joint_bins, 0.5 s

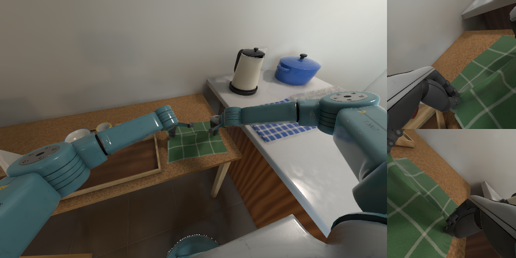R joints 88 51 -106 98 -142 50 -103, 573 -269 28, 0 0 -100, 100 -6 0, 0, tips 15 36 125, 20 51 126, 4 50 127. L joints 80 0 -88 68 36 -71 72, 599 -53 65, 0 0 -100, -100 6 0, 0, tips 16 -35 124, 22 -46 124, 5 -44 124. Torso joints 256. Base. Head -18 47. Camera 165 -24 550, 65 -21 -73, -30 -95 0

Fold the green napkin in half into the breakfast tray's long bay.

140 134 132 141 139 145 129 0 128 128 128 128 128 128 128 128 128 127 133 128 131 130 136 118 0 128 128 128 128 128 128 128 128 128 128 128 128 128 128 128
